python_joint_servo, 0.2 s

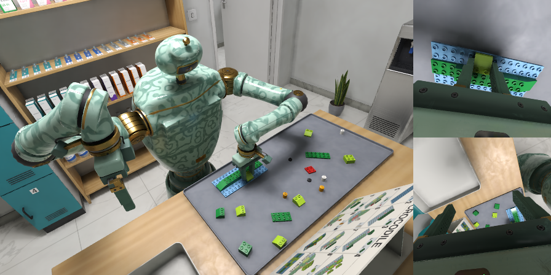R joints 159 60 -109 95 -130 159 -105, 440 -365 1152, -1 -1 -100, -96 29 0, 110. L joints 95 24 -87 119 -135 114 52, 413 56 834, 0 0 -100, -8 -100 0, 30. Torso joints 202. Base. Camera 855 -390 1542, -66 42 -62, 61 78 -13
right.servo_j([2.772, 1.041, -1.894, 1.652, -2.267, 2.773, -1.834])
right.gripper.move(0.110)
left.servo_j([1.665, 0.427, -1.526, 2.073, -2.365, 1.987, 0.903])
left.gripper.move(0.030)
torso.move(0.202)
base.move(0.000, 0.000, 0.000)

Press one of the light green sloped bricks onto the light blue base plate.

right.servo_j([2.769, 1.039, -1.894, 1.649, -2.267, 2.772, -1.835])
left.servo_j([1.647, 0.427, -1.539, 2.063, -2.378, 1.970, 0.904])
left.gripper.move(0.000)
